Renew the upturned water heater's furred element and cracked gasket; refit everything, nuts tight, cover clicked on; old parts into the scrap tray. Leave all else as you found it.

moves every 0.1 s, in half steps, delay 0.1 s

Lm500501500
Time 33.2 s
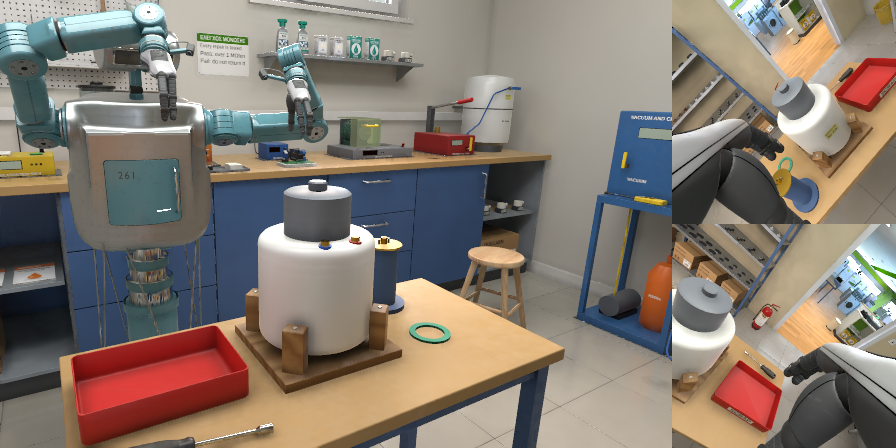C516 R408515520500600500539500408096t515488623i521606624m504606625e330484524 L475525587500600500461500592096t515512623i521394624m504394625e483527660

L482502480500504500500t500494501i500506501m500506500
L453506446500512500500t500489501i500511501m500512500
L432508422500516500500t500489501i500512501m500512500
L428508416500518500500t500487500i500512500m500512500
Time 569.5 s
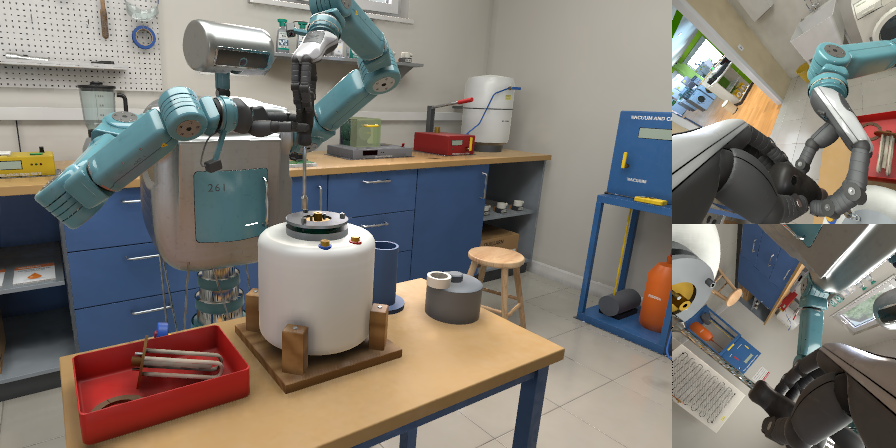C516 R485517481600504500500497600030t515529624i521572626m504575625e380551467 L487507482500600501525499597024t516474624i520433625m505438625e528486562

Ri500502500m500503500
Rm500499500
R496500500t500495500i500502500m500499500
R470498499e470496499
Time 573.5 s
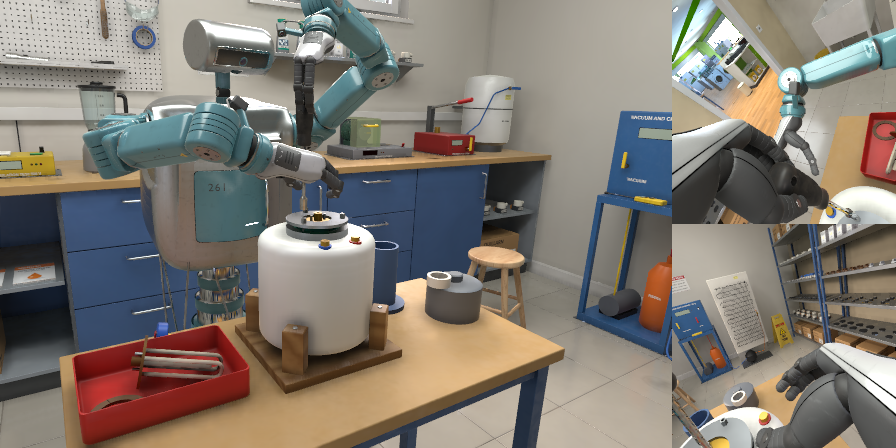C516 R492542460520557580597501475045t515517624i521577626m504577625e402529468 L487508482499600501501499600023t516474624i522433625m505438625e526484563

L500502502500424500500
L500504502500434500500
L500504500500450500500
L500504500500468498500
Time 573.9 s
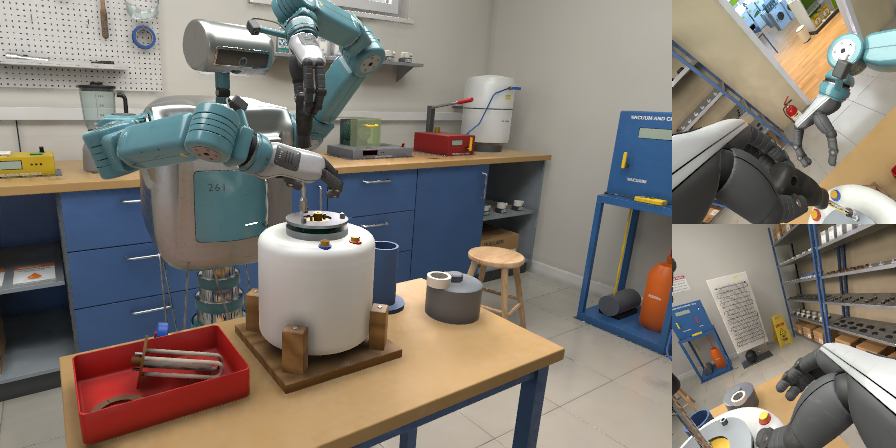C516 R491542460520557580597500475045t515517624i521577626m504577625e402529468 L486508482499600501451499587023t516474624i522433625m505438625e517475563

L500504500500482498500
L500506500e492494501
L498508500e496496502
L498508500
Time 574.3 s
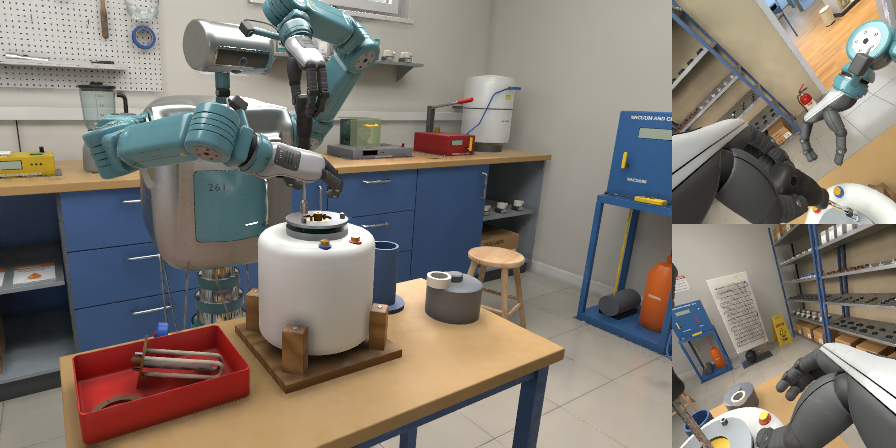C516 R491542460520557580597500475045t515517624i521577626m504577625e402529468 L486510482500600501441499581023t516474624i522433625m505438625e513474562

L500504500
hold
hold
hold
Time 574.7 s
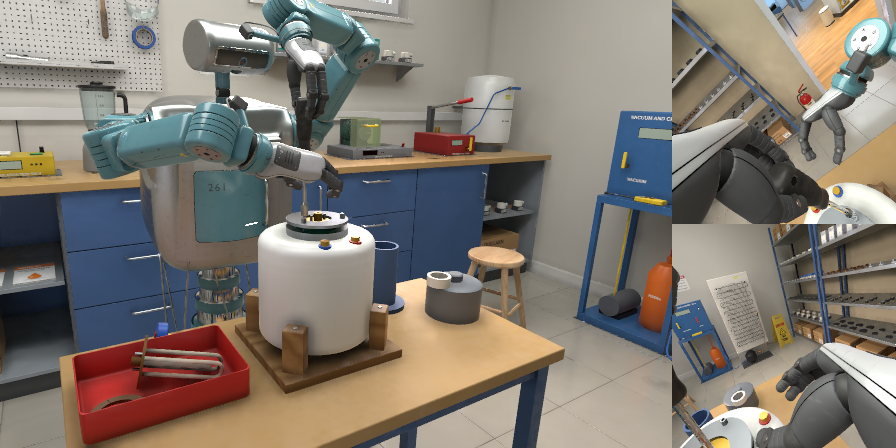C516 R491542460520557580597500475045t515517624i521577626m504577625e402529468 L486510482500600501442499581023t516474624i522433625m505438625e513474562

L500500502
L500500504
L500500504
L500500504
hold
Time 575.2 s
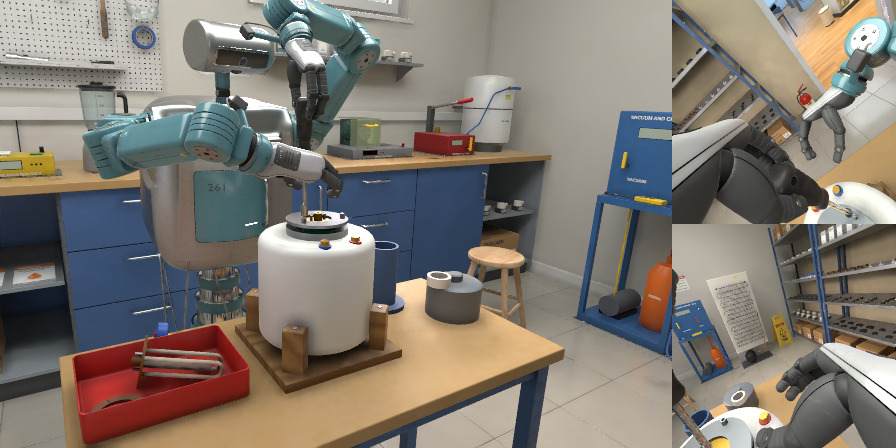C516 R491542460520557580597500475045t515517624i521577626m504577625e402529468 L486511483500600501442499581023t516474624i522433625m505438625e513474562

L500500502
hold
hold
L500500500
hold
hold
L498500500
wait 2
L498500498
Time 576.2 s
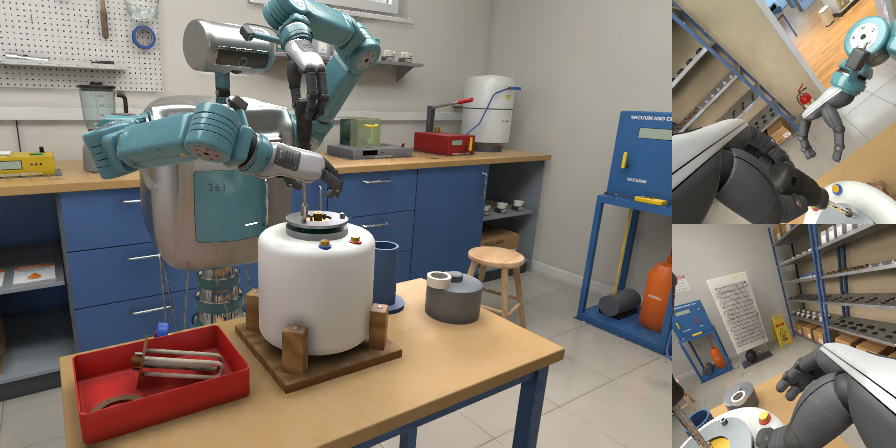C516 R491542460520557580597500475045t515517624i521577626m504577625e402529468 L486511483500600501442499581023t516474624i522433625m505438625e514474563

L500502498
L500504500
L500506500
L500506500500502502500
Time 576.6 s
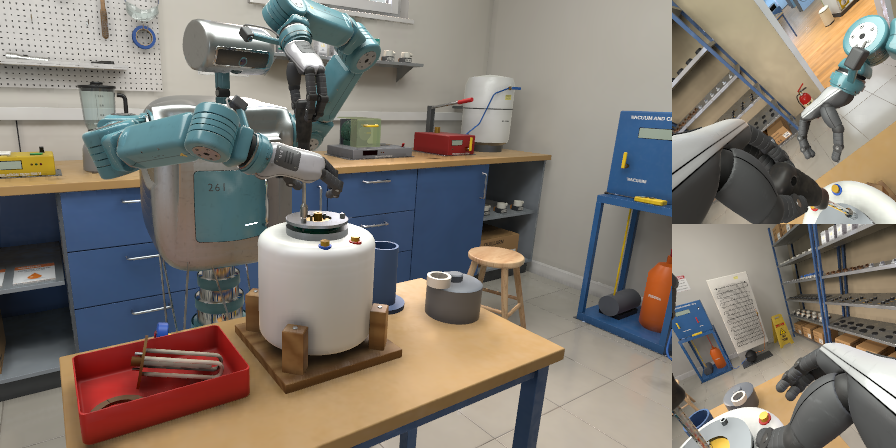C516 R491542460520557580597500475045t515517624i521577626m504577625e402529468 L486512483500600501442499581023t516474624i522433625m505438625e514474562

L500504500500520502500
L500504500500540500500
L504506502500558500500
L502504502500570500500e551534513
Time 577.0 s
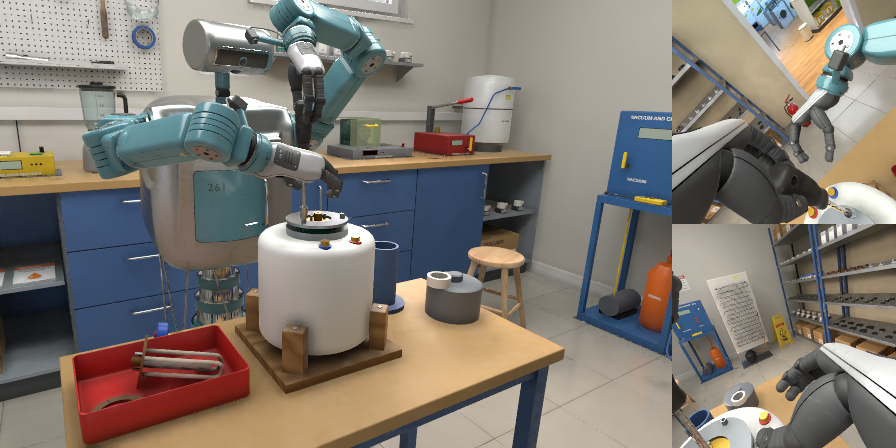C516 R491542460520557580597500475045t515517624i521577626m504577625e402529468 L486512483500600501458499591023t516474624i522433625m505438625e517476563

L502504500502576500500
L502502498500570500500
L502500500500544502500
L502500500500518500500i498524491m500507498
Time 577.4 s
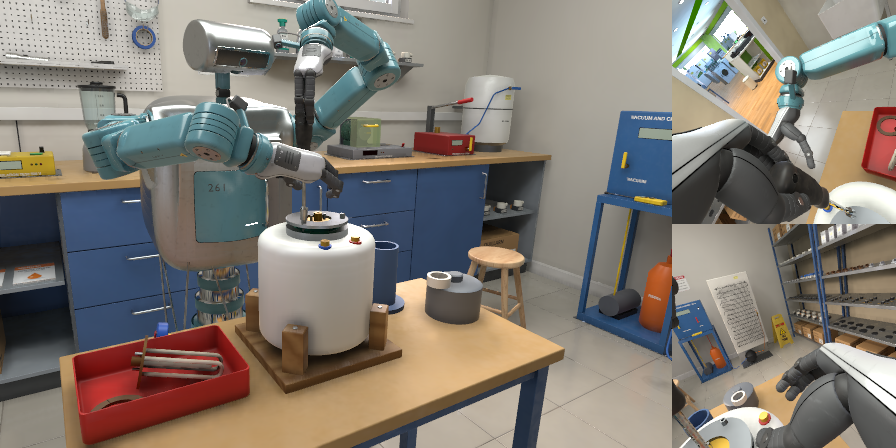C516 R491542460520557580597500475045t515517624i521577626m504577625e402529468 L487513483500600501507499600023t520474624i521433625m505440625e527484564

L500500500
hold
Lt497467487m500506497
L500502500t499455477i501532485m500511494
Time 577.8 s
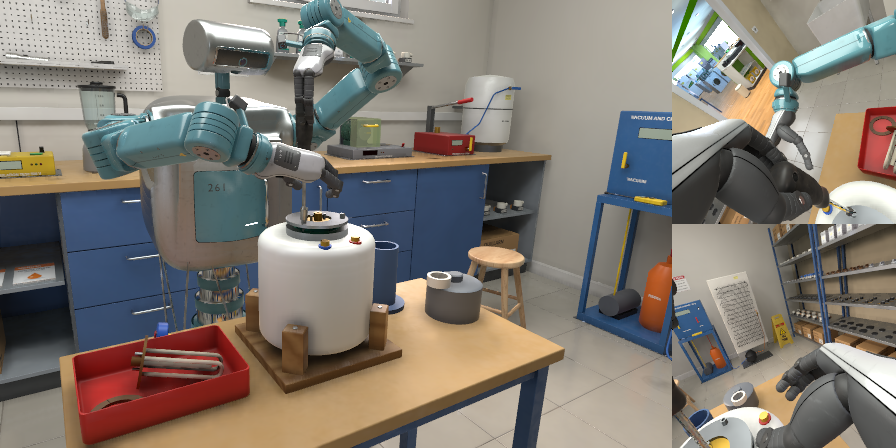C516 R491542460520557580597500475045t515517624i521577626m504577625e402529468 L487513483501600501511499599023t521474624i519433625m504440625e529486564

L500510500t501449471i501537482m501514493
L500512500t499471490i501520493m501507497
L500512500t500501500i499500500m500500501
Lt500502500i499499500m500499500
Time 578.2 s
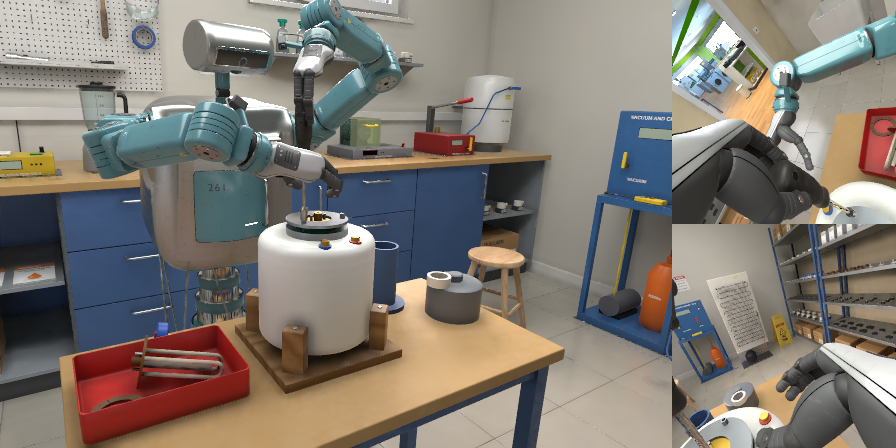C516 R491542460520557579597500475045t515517624i521577626m504577625e402529468 L487513483501600500510500599023t521474624i520432625m505440625e529486564

L500512500t500502500i499499500m500498500
Lt499502500i499498500m500497500
R500498500 Lt499502500i499498500m500496500
Lt497507500i500491500m500486500
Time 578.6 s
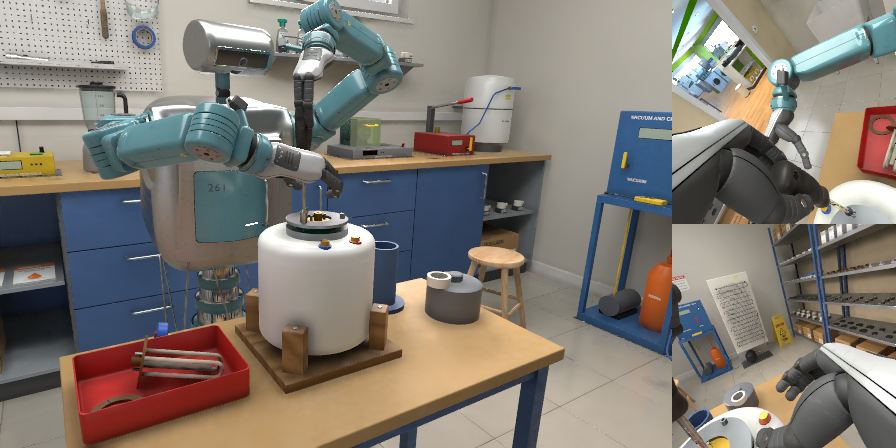C516 R491542460520557580597500475045t515517624i521577626m504577625e402529468 L487515483501600501511499599029t521477624i519430625m504438625e529486564

Lt496505500i501493500m500488500
Lt496503500i502496500m500491500
Lt497500500i502501500
L502500500495484513500t498499500i501503500
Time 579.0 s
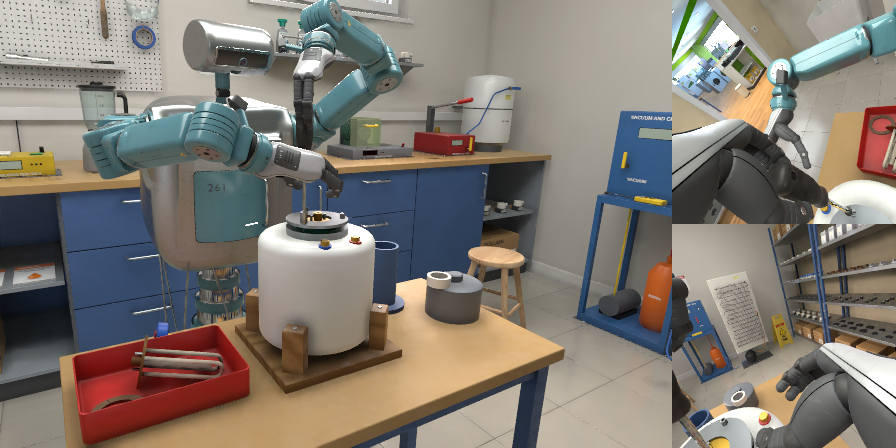C516 R491542460520557580597500475045t515517624i521577626m504577625e402529468 L487515483501600501511499599043t517482624i520423625m504426625e529486564

L504500502489454531500e517496533
L508502503482432546500t499499500
L506502503481424550500
L504504504481424550500
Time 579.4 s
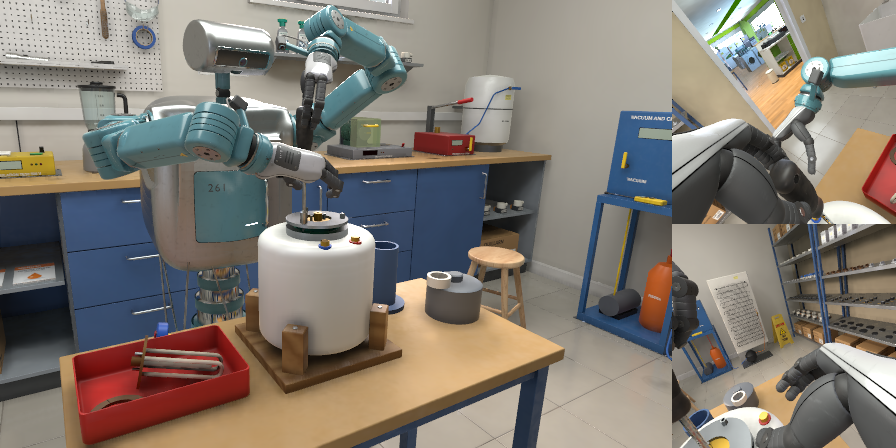C516 R491542460520557580597500475045t515517624i521577626m504577625e402529468 L487515483478597489475506597041t516481624i521425625m504425625e532486569

L505504506481424550500e505486534
L502504504484440542500t500495500i500505500m500505500
L500500502492470521500
L500500500499492506500i500505500m500505500
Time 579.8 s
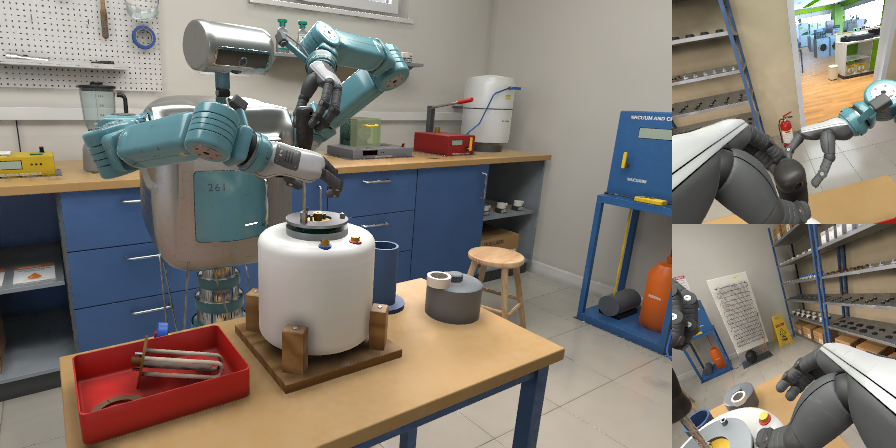C516 R491542460520557580597500475045t515517624i521577626m504577625e402529468 L487515483460584463433501574036t515479624i521428625m504427625e534484576

Lt500496500i500505500m500505500
L500500500t500496500i500505500m500505500
Li500505500m500505500
Lt500501500i501500500m500505500
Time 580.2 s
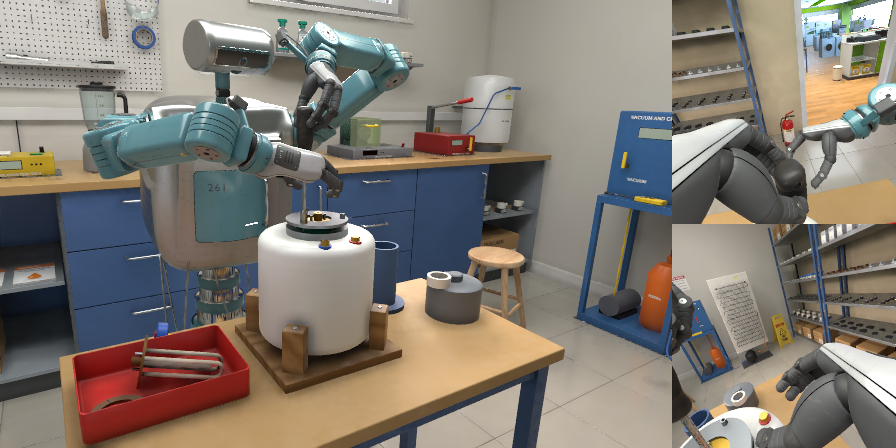C516 R491542460520557580597500475045t515517624i521577626m504577625e402529468 L487515483460584463432500574027t516475625i521433626m504434625e534484576

Lm500505500
Lt501478494i500514496m500506498
Lt504458482i499527489m500511494
Lt504460483i499524490
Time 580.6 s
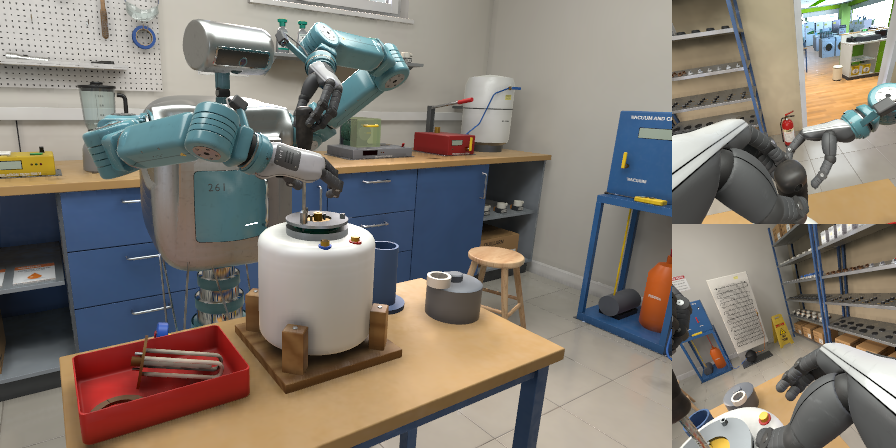C516 R491542460520557580597500475045t515517624i521577626m504577625e402529468 L487515483460584463432500574024t515474624i522435625m504436626e534484576

hold
L500496500t504459480i495527488m501513494
L500492500t505455476i495531485m501515493
L502492498500512500500t507451472i496534483m501517492
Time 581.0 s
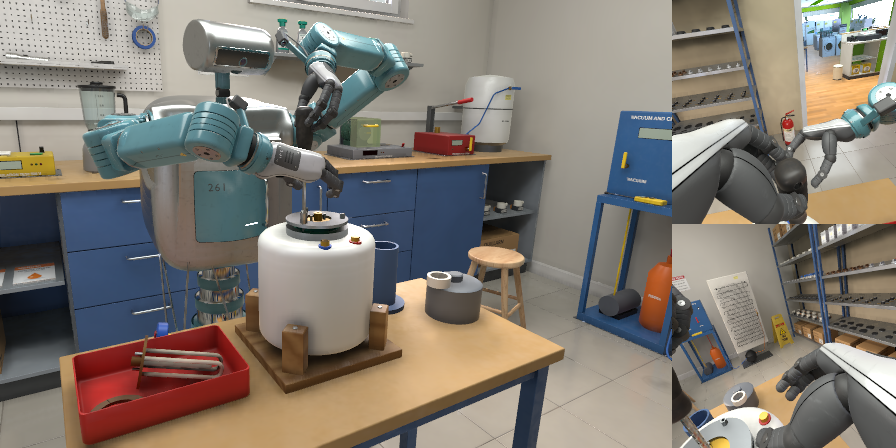C516 R491542460520557580597500475045t515517624i521577626m504577625e402529468 L487515483460584463432500574022t515472624i522435625m504436625e534484576

L502492498500530500500t508449469i498536481m500518491
L504492498498546500500
L504492496498558500500
L502492496500562502500t506448468m502516493
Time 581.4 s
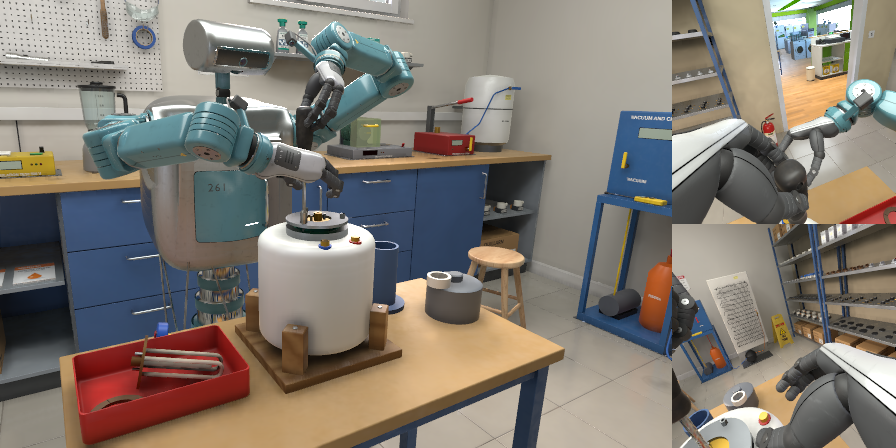C516 R492542459520557580597500475045t515517624i521577626m504577625e402529468 L487515482453584473451500587022t518473625i521436625m503438624e538488576

L502492496500564502500e516544476
L500490498500550502500t502446467i499534483m502512495
L496490500500528502500
hold
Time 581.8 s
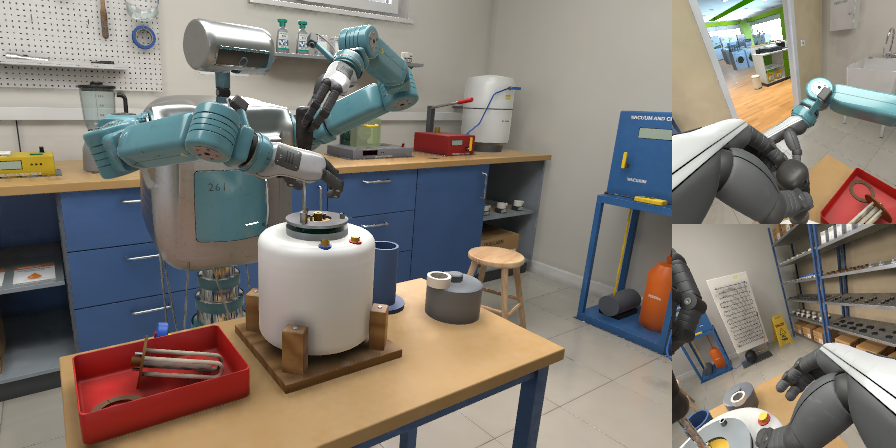C516 R492542459520557580597501475045t515517624i521577626m504577625e402529469 L487515482447584492485501599021t522475625i520437624m504440623e542497572

hold
L498490504t499446467
L498490502502508502500
L498490500502530502500
L498490498502552502500
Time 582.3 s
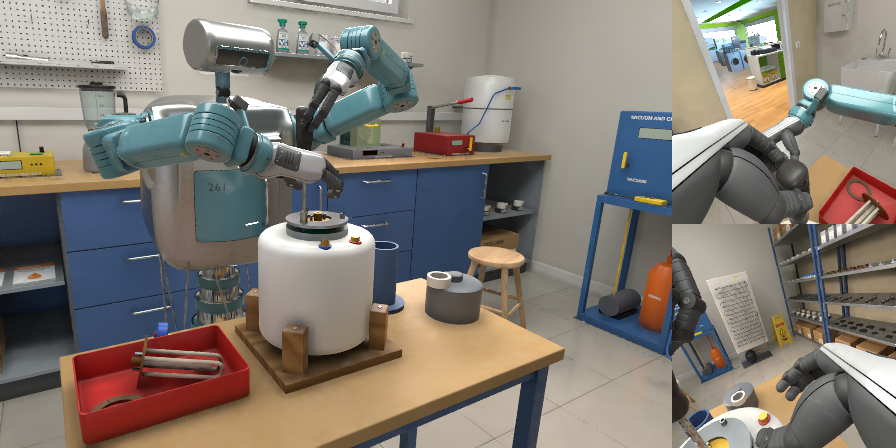C516 R492542459520557580597501475045t515517624i521577626m504577625e402529469 L487515482447584493488501599022t521475625i521436624m504440624e542498572

L498490500502542502500
L498490502502520502500t498446467
hold
L498490504502506502500
